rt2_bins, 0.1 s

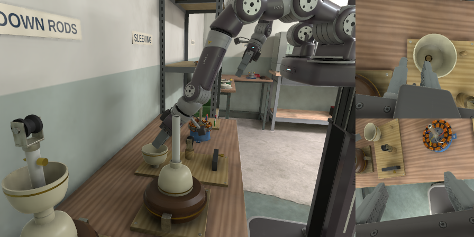R 325 -98 341, 42 36 -84, 5 -93 -37, 94. L 596 338 127, 58 -8 -81, -15 -99 0, 26. Base. Camera 380 1027 431, 20 -93 -29, -98 -22 1

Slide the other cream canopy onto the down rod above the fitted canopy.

0 128 128 128 128 128 128 0 136 127 121 126 128 126 184 128 128 128
